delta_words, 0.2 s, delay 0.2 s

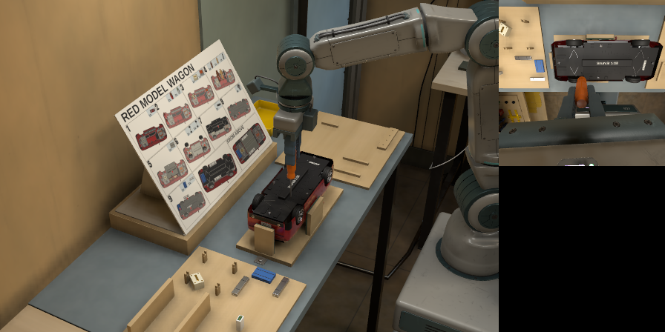R 77 761 1140, 0 100 1, 39 -1 92, 17. Camera 983, -1 57 82, 100 2 0

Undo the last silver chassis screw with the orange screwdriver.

R right 14 away 12 cw 53 close 17
